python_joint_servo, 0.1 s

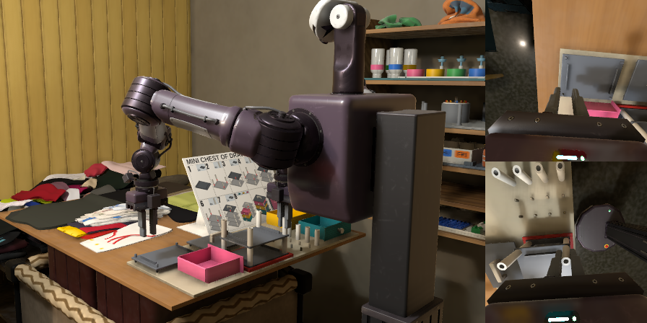R joints 111 38 -119 128 -68 4 87, 356 -133 114, 0 0 -100, -100 0 0, 15. L joints 109 30 -126 81 -66 20 -40, 566 216 117, 0 0 -100, 0 -100 0, 22. Torso joints 784. Base. Camera -620 990 554, 71 -69 -17, -70 -72 0
right.servo_j([1.940, 0.662, -2.074, 2.234, -1.182, 0.066, 1.514])
right.gripper.move(0.015)
left.servo_j([1.899, 0.519, -2.207, 1.406, -1.150, 0.351, -0.704])
left.gripper.move(0.022)
torso.move(0.784)
base.move(0.000, 0.000, 0.000)

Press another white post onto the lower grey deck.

right.servo_j([1.914, 0.654, -2.089, 2.217, -1.167, 0.039, 1.502])
right.gripper.move(0.000)
left.servo_j([1.896, 0.513, -2.209, 1.395, -1.150, 0.356, -0.708])
